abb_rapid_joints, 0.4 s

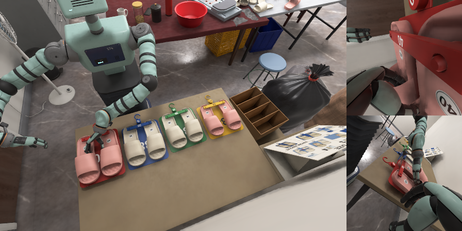R joints 30 76 -12 82 144 -102 -41, 467 -434 926, 1 1 -100, 25 97 2, 40, tips 12 13 104, 17 66 105, 3 66 106. L joints 88 11 -89 75 27 -44 29, 569 -181 868, 80 1 -60, -1 100 0, 42, tips 13 -14 104, 18 -68 105, 4 -70 105. Torso joints 221. Base. Camera 945 118 1715, -48 16 -86, 32 95 0
T_ROB_R: MoveAbsJ [30.2,76.1,-11.5,81.6,143.9,-101.7,-40.6], vmax, fine, tool0;
T_ROB_R: g_MoveTo 39.8;
T_ROB_R: Set_thumb [12.1,13.4,104.3];
T_ROB_R: Set_index [17.4,65.6,105.1];
T_ROB_R: Set_middle [3.1,66.1,105.5];
T_ROB_L: MoveAbsJ [88.2,11.4,-89.4,74.5,26.9,-44.4,28.7], vmax, fine, tool0;
T_ROB_L: g_MoveTo 42.1;
T_ROB_L: Set_thumb [13.3,-14.3,104.3];
T_ROB_L: Set_index [18.4,-67.6,105.4];
T_ROB_L: Set_middle [3.6,-70.3,105.1];
Set_torso [221.0];
Set_base [0.0,0.0,0.0];

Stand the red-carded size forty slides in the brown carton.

T_ROB_R: g_MoveTo 39.6;
T_ROB_R: Set_thumb [12.2,13.5,104.4];
T_ROB_R: Set_index [18.1,65.4,105.3];
T_ROB_L: MoveAbsJ [88.7,11.6,-89.2,74.8,27.6,-44.5,28.6], vmax, fine, tool0;
T_ROB_L: g_MoveTo 27.4;
T_ROB_L: Set_thumb [16.8,-54.5,87.8];
T_ROB_L: Set_index [17.3,-38.5,96.5];
T_ROB_L: Set_middle [3.4,-53.9,101.2];
Set_base [0.0,-0.2,0.0];
